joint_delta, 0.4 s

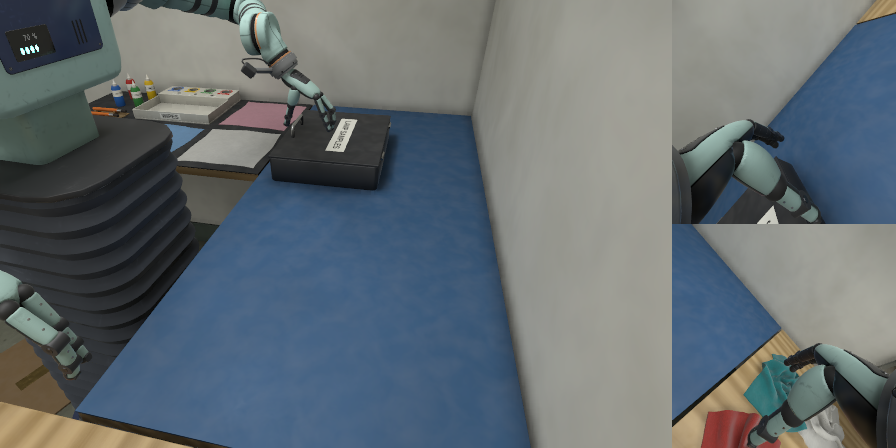R joints -26 95 10 130 72 -50 56, 349 -390 243, 0 0 -100, 100 9 0, 81, tips 12 -10 103, 18 89 104, 3 90 105. L joints 28 74 -42 133 59 -83 92, 391 265 202, 0 0 -100, -100 0 0, 81, tips 12 10 103, 18 -89 104, 3 -90 106. Torso joints 358. Base. Camera 662 -528 527, -21 79 -58, 97 25 0

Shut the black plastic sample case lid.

done
